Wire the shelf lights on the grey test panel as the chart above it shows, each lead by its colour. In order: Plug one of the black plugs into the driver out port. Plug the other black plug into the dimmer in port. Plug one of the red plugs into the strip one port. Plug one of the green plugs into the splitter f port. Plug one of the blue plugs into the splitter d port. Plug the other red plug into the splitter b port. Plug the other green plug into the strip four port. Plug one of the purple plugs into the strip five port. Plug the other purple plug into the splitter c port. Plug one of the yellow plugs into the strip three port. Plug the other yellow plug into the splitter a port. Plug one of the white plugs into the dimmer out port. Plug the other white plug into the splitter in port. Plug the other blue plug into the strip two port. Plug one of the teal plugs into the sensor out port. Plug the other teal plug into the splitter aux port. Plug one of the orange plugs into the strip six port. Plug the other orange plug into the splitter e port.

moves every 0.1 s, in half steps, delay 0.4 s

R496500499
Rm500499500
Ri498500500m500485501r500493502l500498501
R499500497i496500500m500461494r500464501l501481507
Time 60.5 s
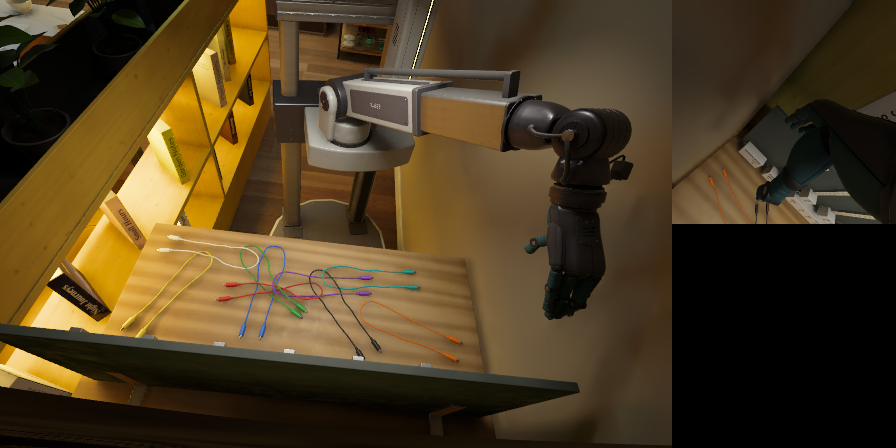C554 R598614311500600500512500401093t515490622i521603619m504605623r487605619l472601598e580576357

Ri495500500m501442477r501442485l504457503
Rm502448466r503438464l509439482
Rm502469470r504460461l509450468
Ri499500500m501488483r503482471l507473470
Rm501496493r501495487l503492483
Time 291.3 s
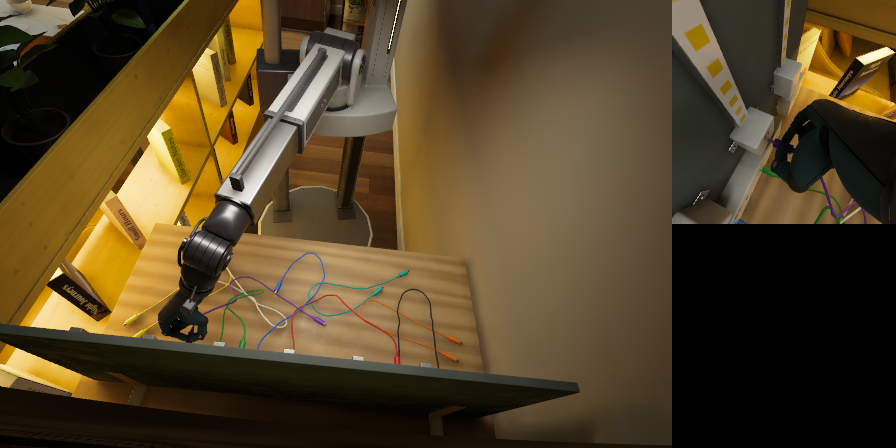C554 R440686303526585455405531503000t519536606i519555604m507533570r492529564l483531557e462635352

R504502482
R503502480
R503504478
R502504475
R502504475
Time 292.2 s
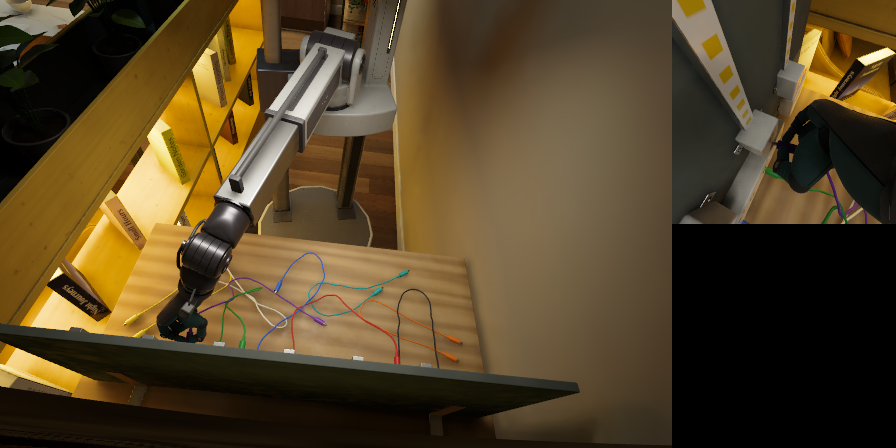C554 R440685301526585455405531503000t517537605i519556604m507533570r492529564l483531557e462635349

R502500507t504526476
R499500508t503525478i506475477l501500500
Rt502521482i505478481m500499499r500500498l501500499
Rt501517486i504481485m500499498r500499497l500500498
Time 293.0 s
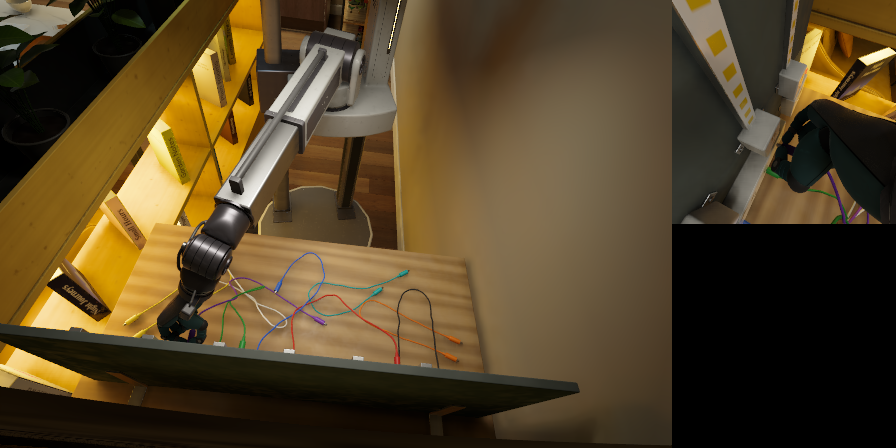C554 R440686301526585455405531503000t518536606i519556604m507533570r492529564l483531556e462635350

R501502517500502500500
R500510532501504503500
R498520544503508505500
R492540544505514510500
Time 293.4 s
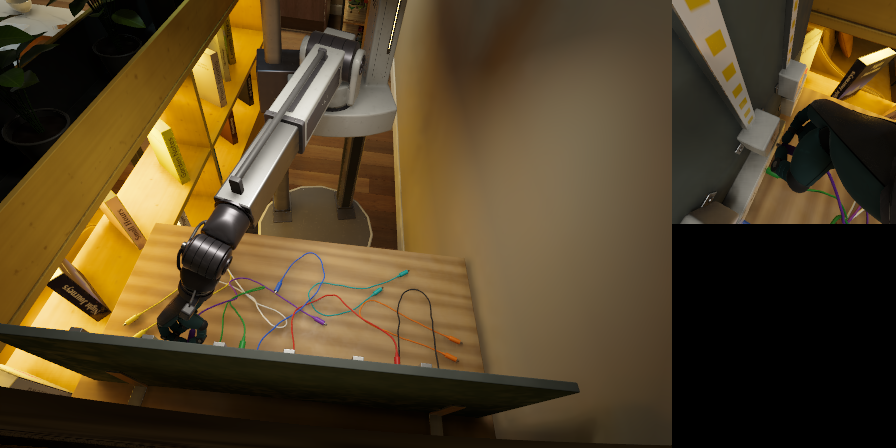C554 R441685301526585455405531503000t519536606i519556604m507532568r492528563l483531555e462635350

R485560537508522515500
R483568532509526518500t501514489i504483488r500501500l501500502
R482570530509526516500t501517487i504481485
R482572530511526516500t502520485i505479483
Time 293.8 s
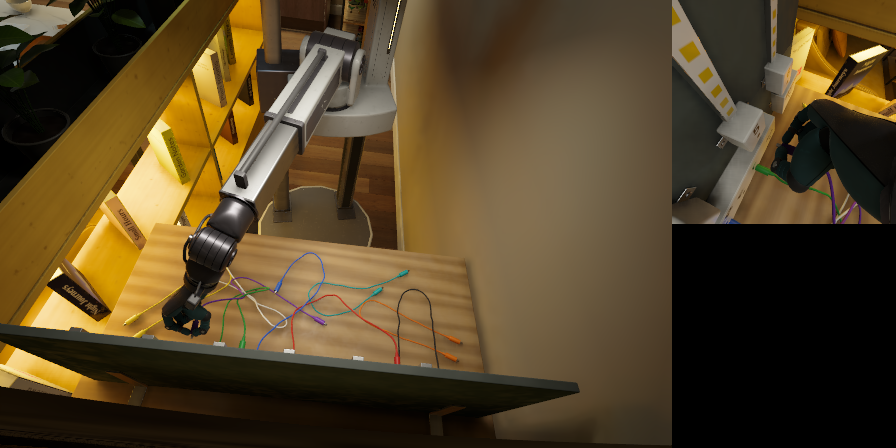C554 R440688308523586454405529506000t519536606i519556604m507532569r492528563l483531555e463637356

R482570528511526516500t502522482i506478480
R483566526512526515500t502525479i506476477
R485562525513524513500i506477478m500501500l501500500
R490556518509518510500t502522482i506479481r500500498
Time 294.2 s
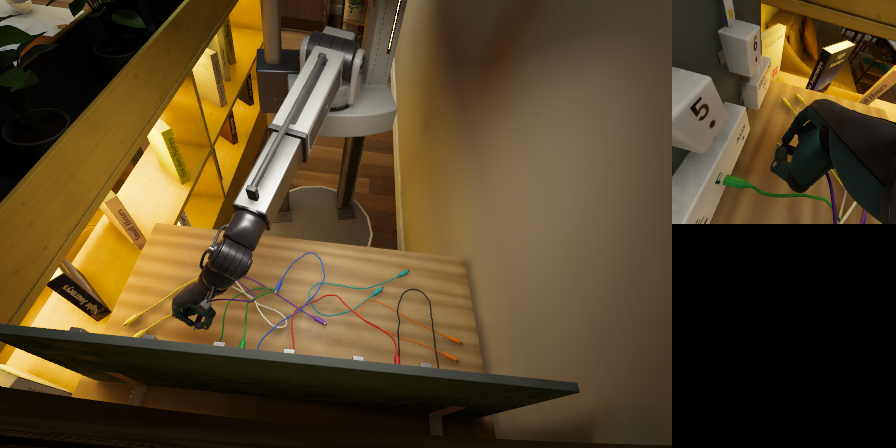C554 R436702316505590457405517525000t519536606i519556604m507532569r492529564l483531556e468650357

R492544510506512506500t502520484i505480483
R496530505t501515488i504484488m500500499l500500499
R499520502502502501500t500514489i503485489
Rm500500499l500500501
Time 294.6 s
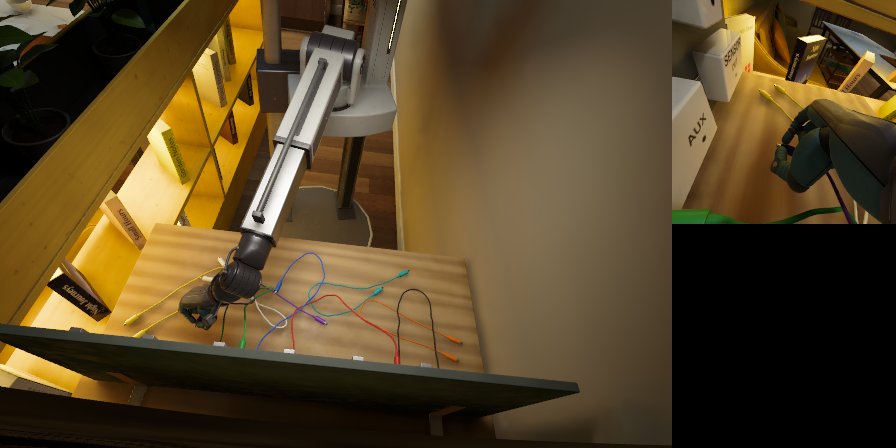C554 R432717322487593466410504543000t519536606i519555604m507532569r492529564l483531557e471665354

Rt499517487i504483487m500500501l501500501
Rt500519485i504481485
Rt500522482i505479482l501500501
Rt500518487i504483487
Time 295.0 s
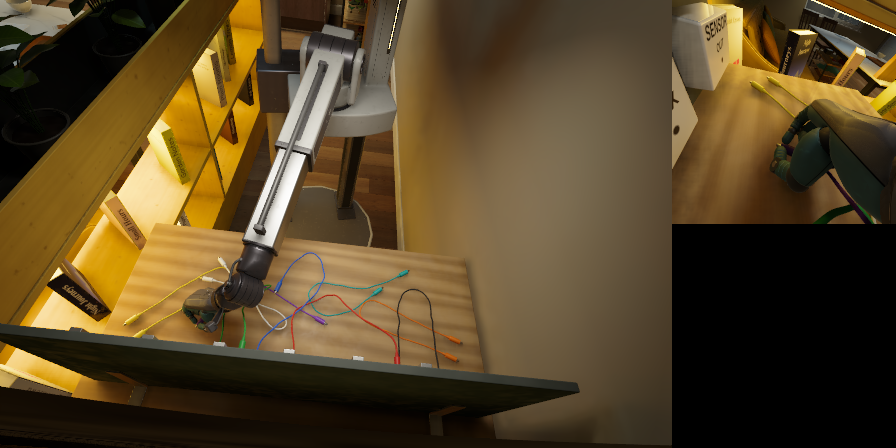C554 R430723324483593469413500548000t520535606i519555604m507532569r492529563l483531555e471671352

Rt500507496i501494496r499500500
Rt500499500i500501500r500500499l499500500
Rr500500499l499500500
Rt499498500m500500499r500500499l501500500
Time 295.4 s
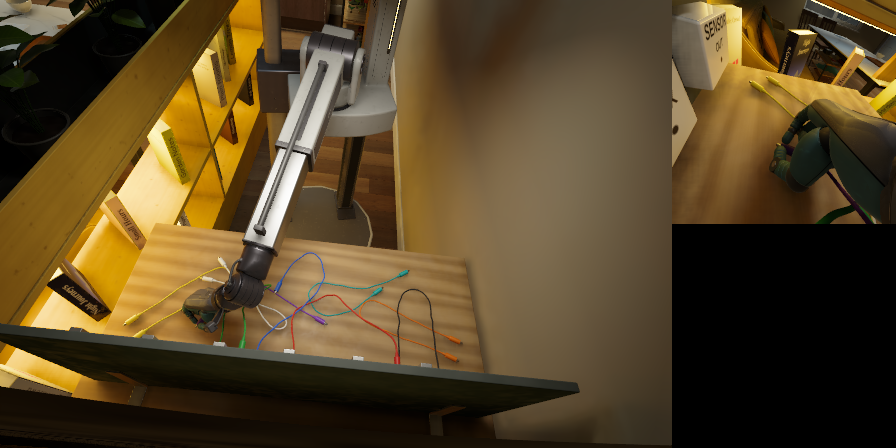C554 R430723324483594469413500549000t520535606i520555604m507532570r492529563l483531556e471671352

Rt499498500i500501501l501500500
Rt499496500i499504502m500500501r500500501l501500501
Rt498493500i499510502m500500503r500500503l500500505
Rt497491499i498514502m500502509r499501510
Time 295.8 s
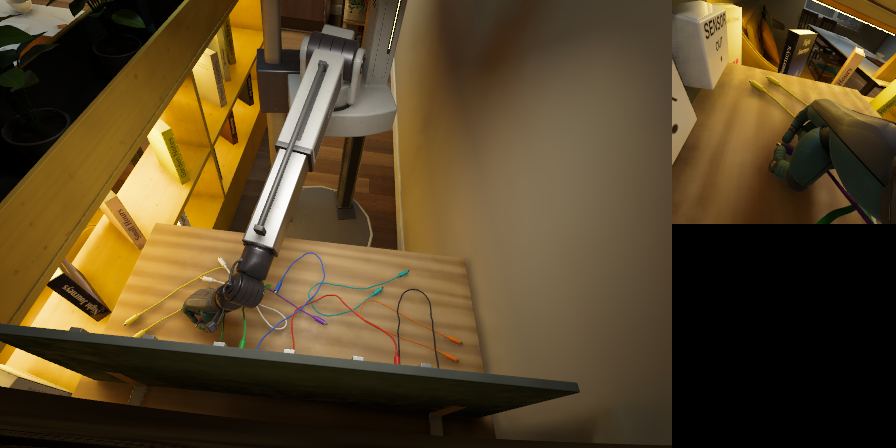C554 R430724324483594469413500549000t521535606i519556603m507532570r492529563l482531556e471671352

Rt496493499i498509501m500502509l500500506
Rt497495499i499503500m499502509r499501505l500501509
Rt499502499m499503510r500502507l500501510
Rt501504499i501497499
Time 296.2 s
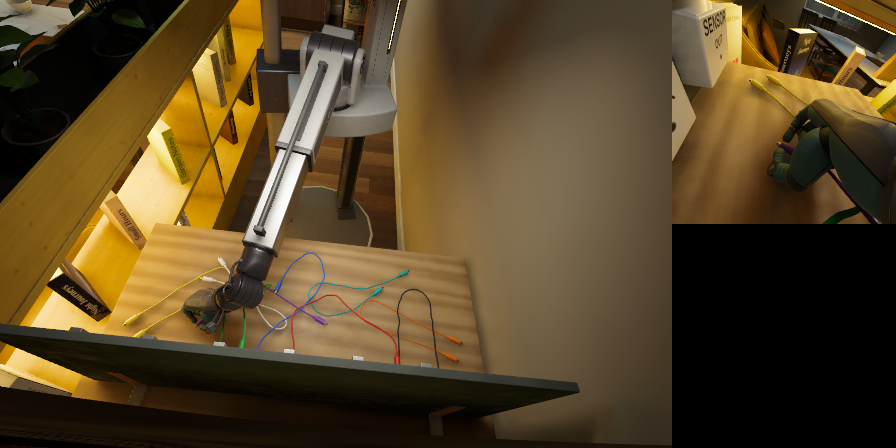C554 R430724324483594469413500549000t520531605i519560605m507532571r492529564l482531557e471672352

R500502500t502511497i502490496m500501502r500500501l501500502
Rt502517493i503483491m500498496r500499496l501500497
Rt502517493i503484491m500498496l502499496
R501498498t499495503i498508504m500502503r500501502l500501502
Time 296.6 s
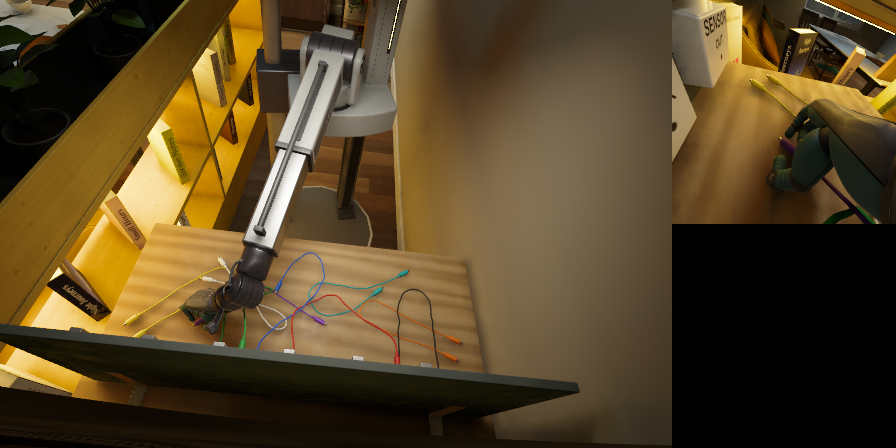C554 R430724324483594469413500548012t516524604i517568605m506534581r491530574l482531566e471672352

R502492501t500493503i498512506m500502504r500501503l500501502
R504480506t499491503i497514506m500502505l500500502
R508464515497500501500t500496501i499505502m500501503l500501502
R511448523495500503500i500499500l500501502
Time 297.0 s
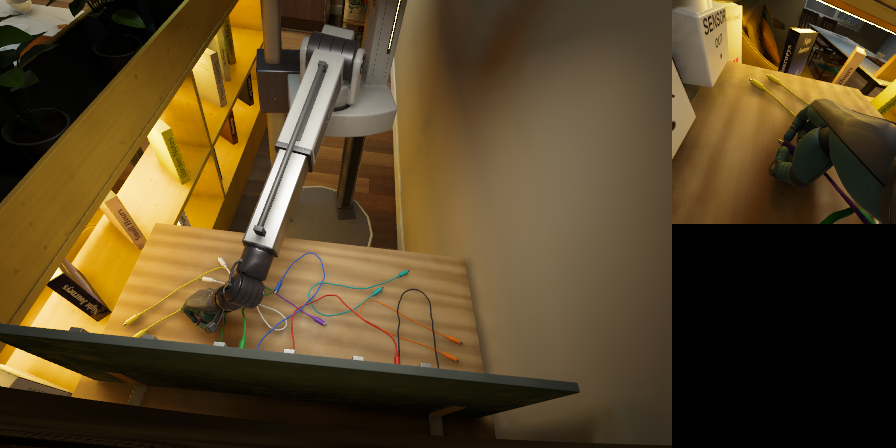C554 R430725324483594469413500548000t518534602i520557600m506534581r492530574l483531566e471672352

R519440532490500505500t500501499i500497499
R521442537487500508500l500500502
R516470529487500506500i500499499
R508498513492500504500l500500501
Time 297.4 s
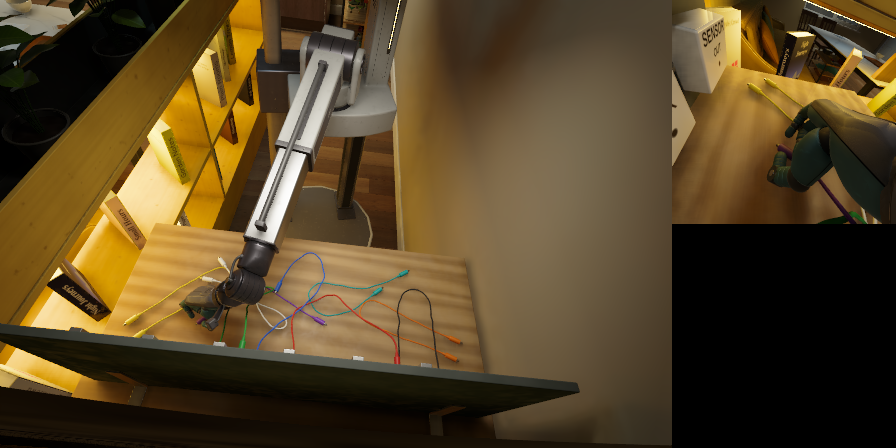C554 R431720325483593469413500549011t517527605i517570606m506536586r492531577l483532568e472668354

R502512501497500503500
R497516495
R497512495
hold
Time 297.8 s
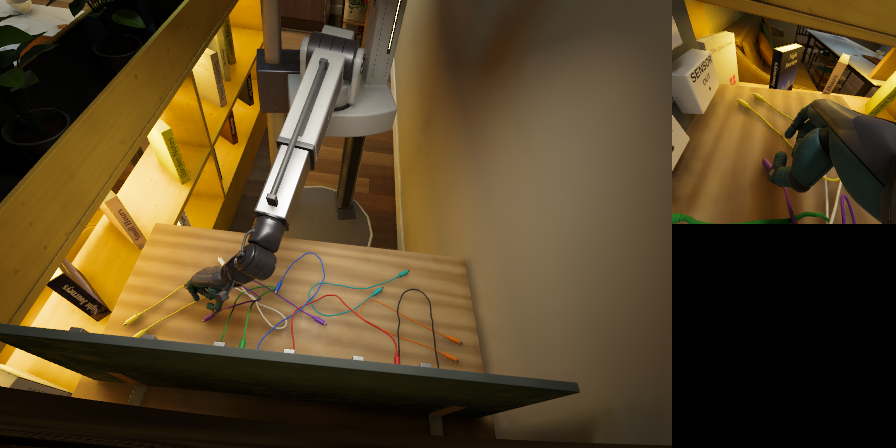C554 R435709332479589461413500548009t517528604i517567606m506537587r492531578l482532570e477660365

hold
R502490501500504500500
R504478499500506500500
R508462501498512499500
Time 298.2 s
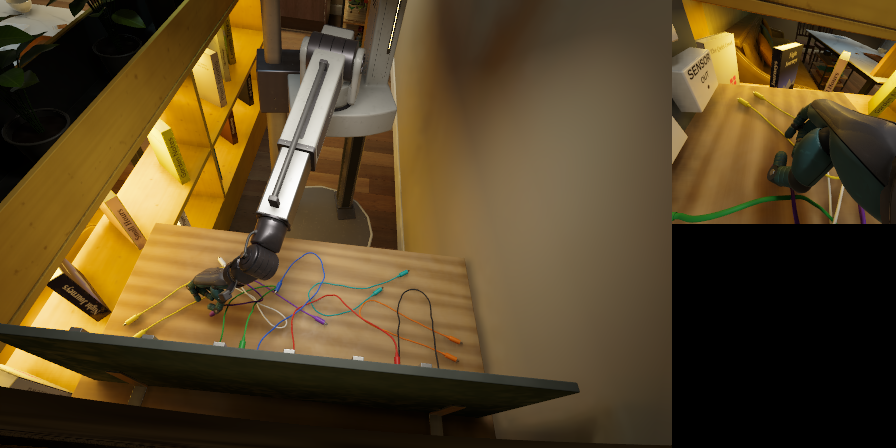C554 R435712332477588459412500548008t517528604i518567605m506537587r492531578l482532570e478663365

R512446502498518499500
R516428501501524498500
R521420501501530498500
R527430503498538499500
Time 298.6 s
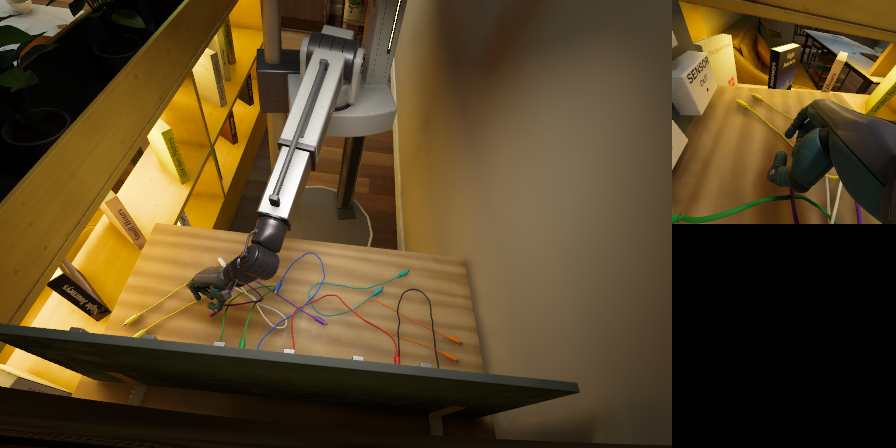C554 R435709332476588460414500550008t517528604i518567605m506537587r492531578l482532570e478661365

R532452506498546499500
R536502506499548497500
R536548506499546497500
R530576506499538497500
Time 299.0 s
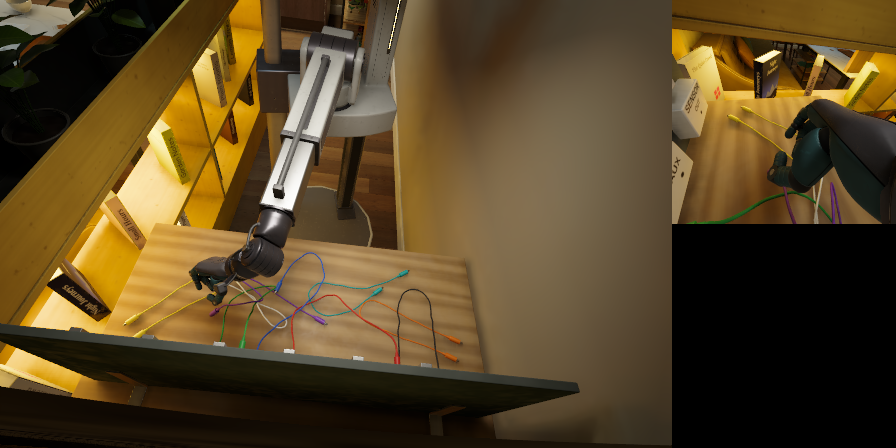C554 R439694333471588464424501565008t517528604i518567605m506537587r492531578l482532570e482648360

R522582503499530497500
R511572499498522499500
R499556497500512500500
R493538496501506498500
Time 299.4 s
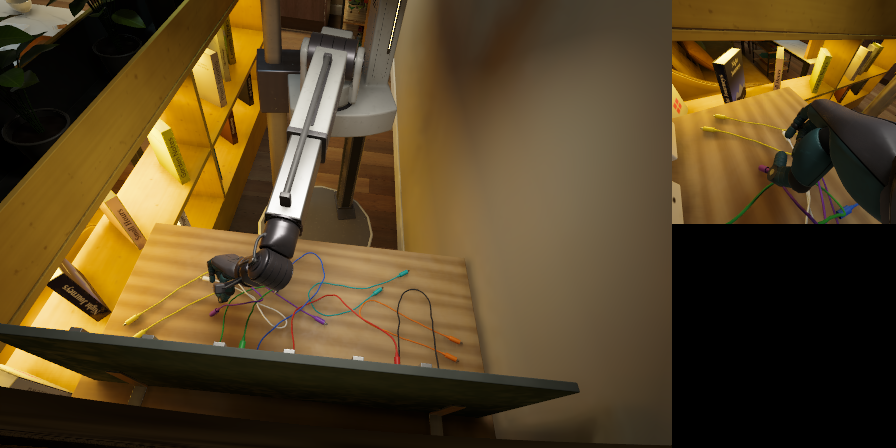C554 R446693335461588474451504587008t517528604i518567605m506537587r492531578l482532570e486647350

R493522496
R496510499
hold
hold
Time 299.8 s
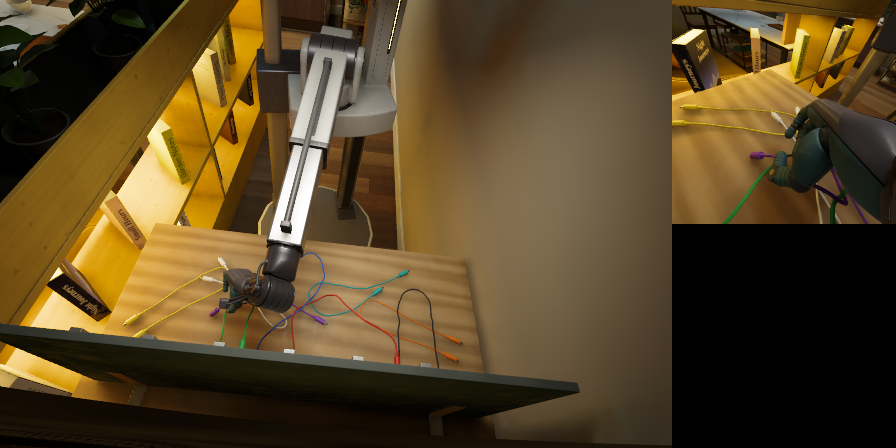C554 R448709336457588480466505594008t517528604i518567605m506537587r492531578l482532570e486660345

R501500498
R499502497500498500500
R485506493502494501500
R471510486506488502500
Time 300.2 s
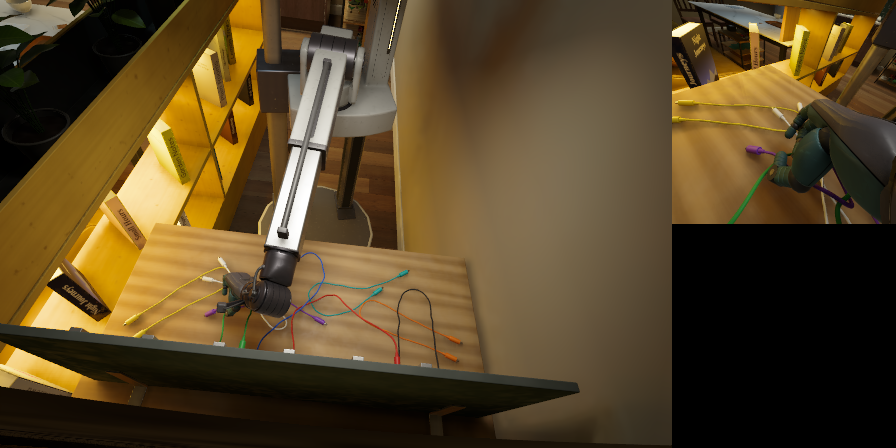C554 R448712335457588480467505594008t517528604i518567605m506537587r492531578l482532570e485662344

R468512483506486502500
R471514486503488503500
R475520487503492503500
R479528489
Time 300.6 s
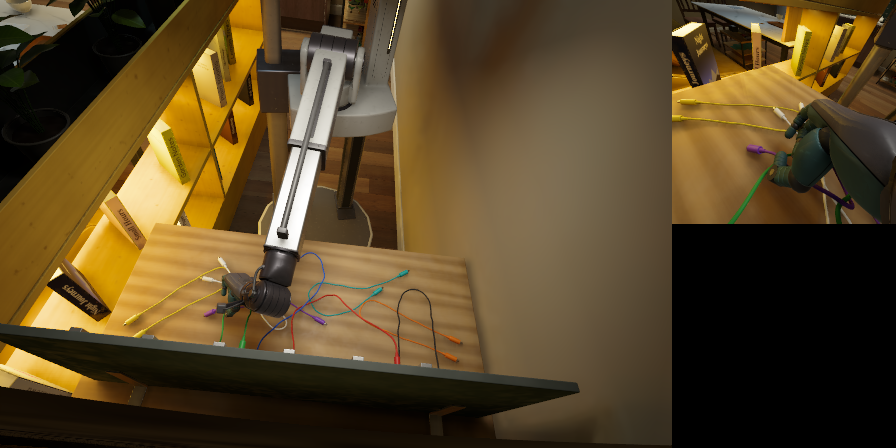C554 R446712335458588480465504594008t517528604i518567605m506537587r492531578l482532570e484663344

R484532490500498500500
R489530494500498500500
R494528498t500501500
R498528499
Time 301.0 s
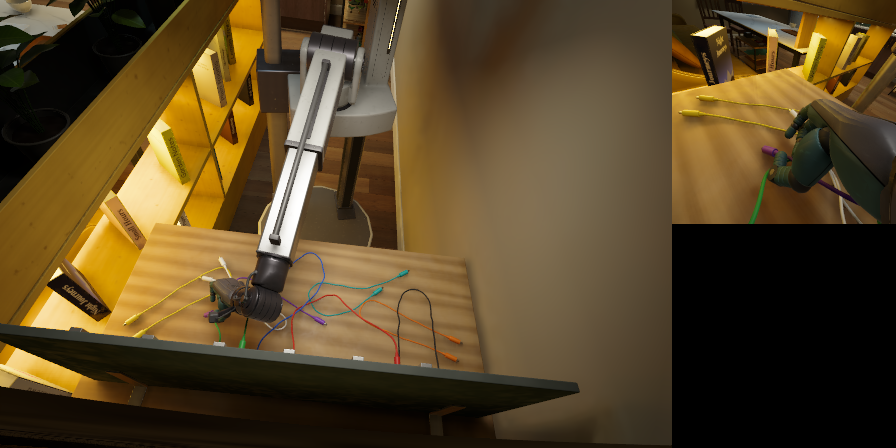C554 R440716332458588480457500590008t517528604i518567605m506537587r492531578l482532570e480667342

R500524500
R500516500
R498514499
hold
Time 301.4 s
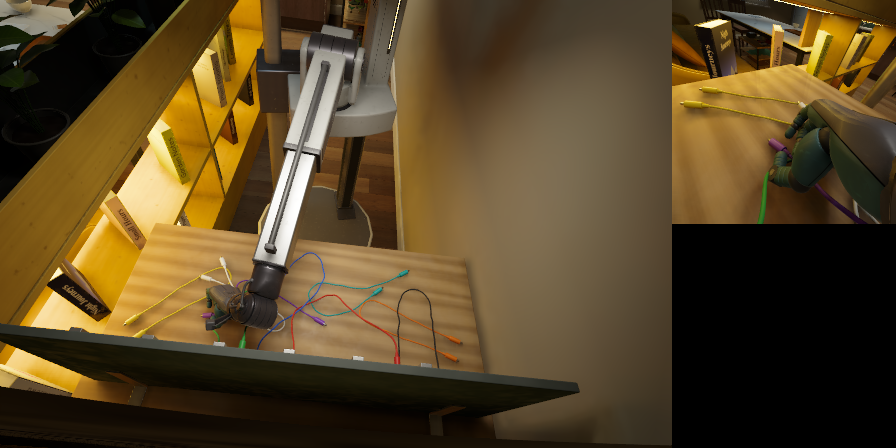C554 R437722330458588479456500590009t517528604i518567605m506537587r492531578l482532570e478673341

hold
Ri499500502
R499510497t499502501
R499502497i499501502
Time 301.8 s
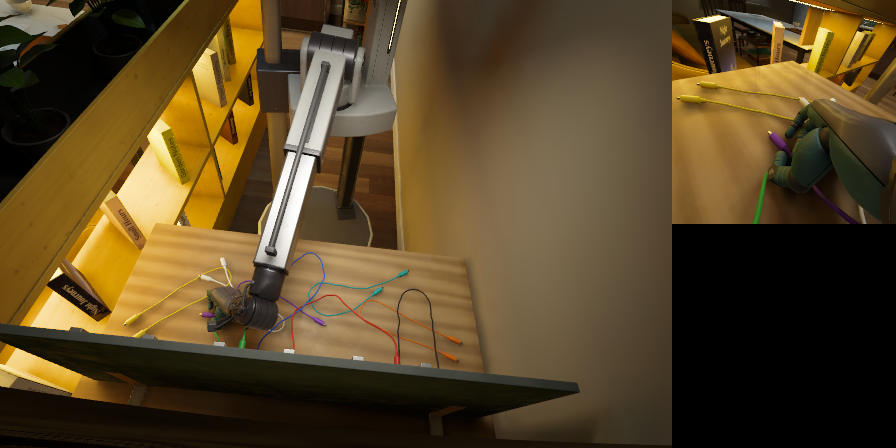C554 R437725331458588479456500590008t518528604i518567604m506537587r492531578l482532570e478675341

R496496499500502500500t498502501i499501502
R492496497501510498500
R488496498501516496500t499502500
R484500497503518497500t500502499i500500499
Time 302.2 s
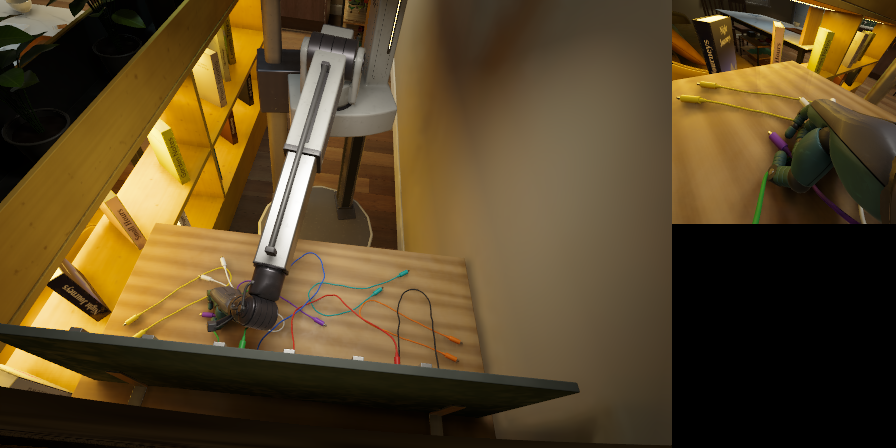C554 R437725331458588479456500590008t518528604i518566604m506537587r492531578l482532570e478675341

R486504497503518497500
R490508499501512498500
R489512494
R490518492t501502499
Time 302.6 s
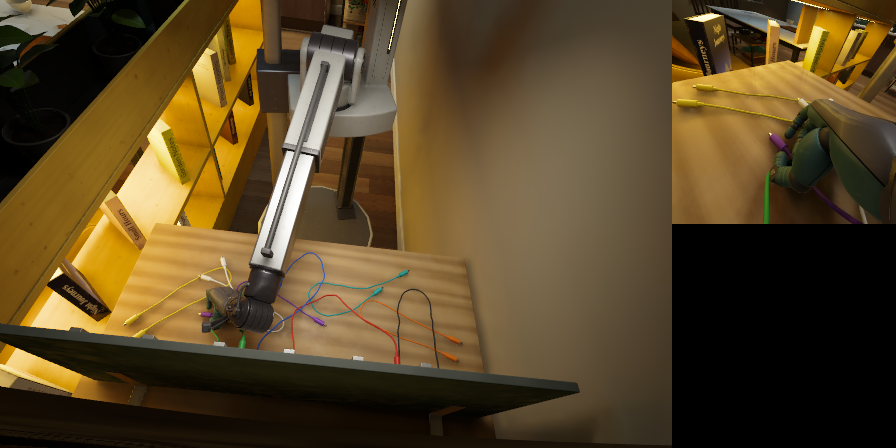C554 R436723330458589482462501592009t517528605i517567606m506537587r492531578l482532570e476674339

R491518495
Rt501502499
hold
Ri500500501
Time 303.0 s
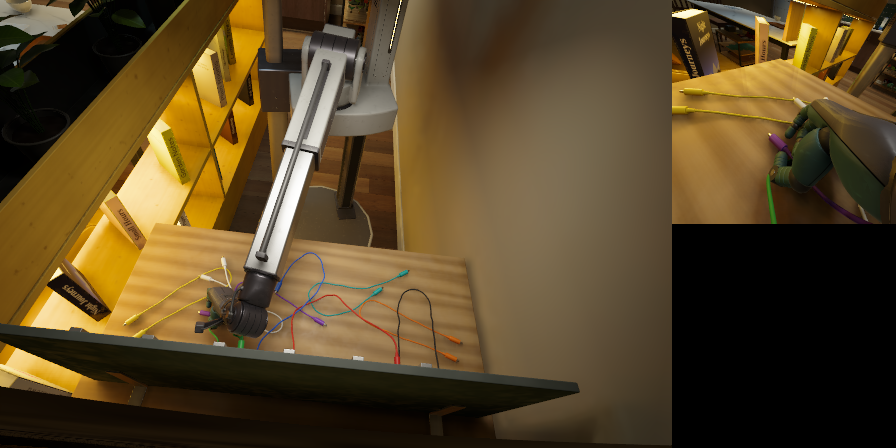C554 R436724331458589486469501595009t517528605i518567605m506537587r492531578l482532570e473675335

Rt501502500
R489510494
R489500494i500500501
R489486494t501502500
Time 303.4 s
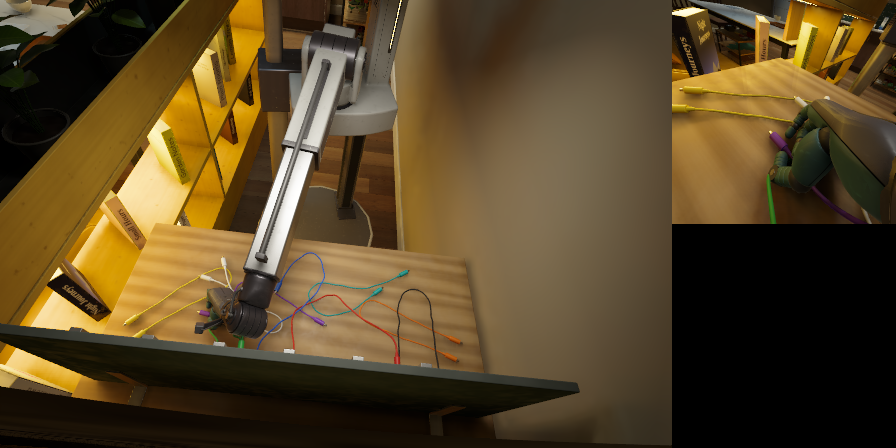C554 R436724331458589486469501595008t517528604i518567605m506537587r492531578l482532570e473676335

R493470496
R499460497
R502460494501502496500
R509470499502502494500t500499500
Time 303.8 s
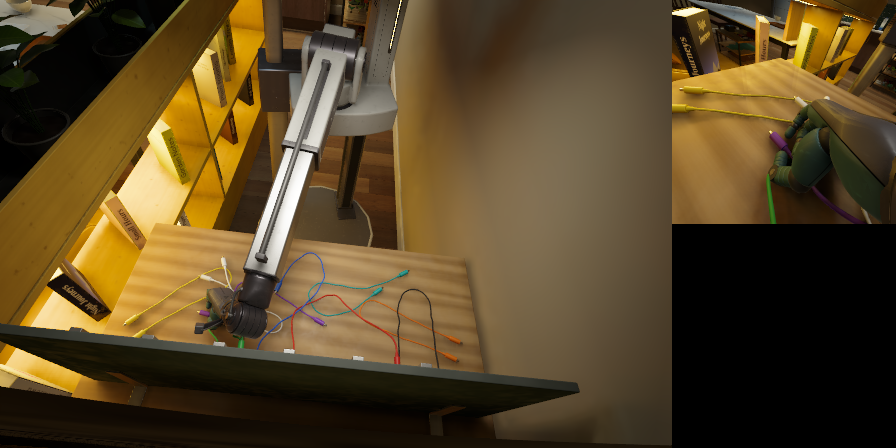C554 R436724331458590486469500595008t517528604i518567605m506537587r492531578l482532570e473675335

R509480503501500496500
R503490503
hold
hold
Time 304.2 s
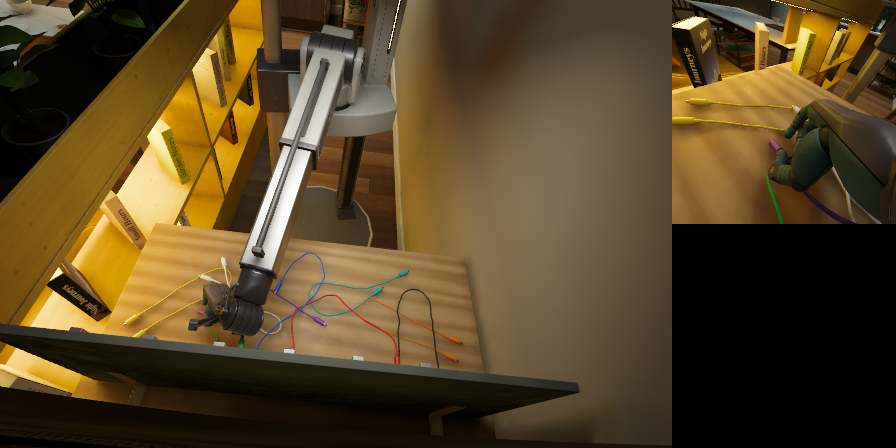C554 R435717331459590487470500595006t518530604i518567606m506537587r492531578l482532570e472668335

R500502500
hold
hold
R502502501
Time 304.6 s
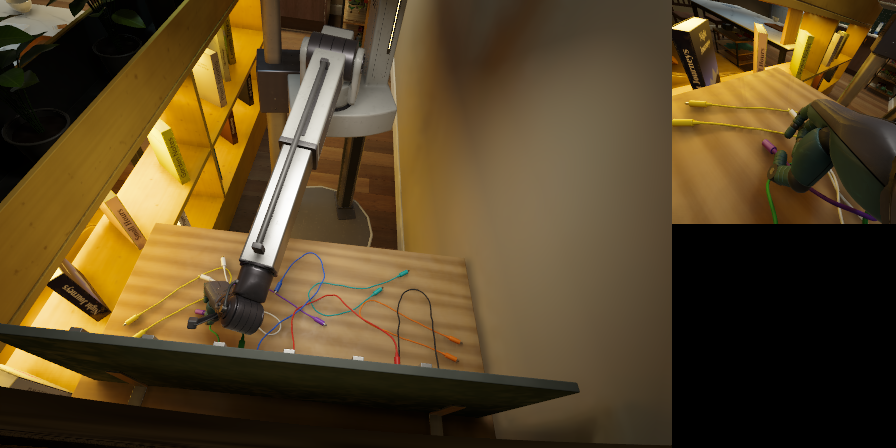C554 R436714331461591487470500595008t518529604i518567606m506537587r492531578l482532570e473665336

hold
hold
hold
R485500499501504498500t499496501i499503500
R473500499501508498500
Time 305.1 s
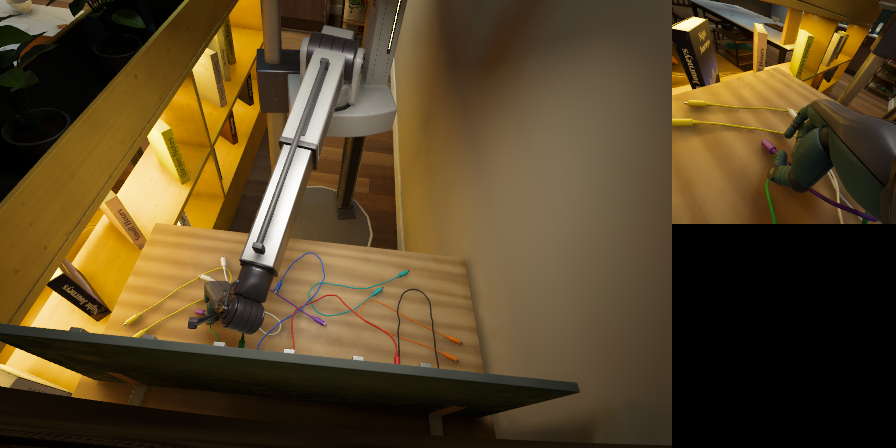C554 R436715331461591488470500595008t518529604i518567606m506537587r492531578l482532570e473665336

R466506499501508496500t499497500
R470514501501506496500
R484524499501504498500
R494532498
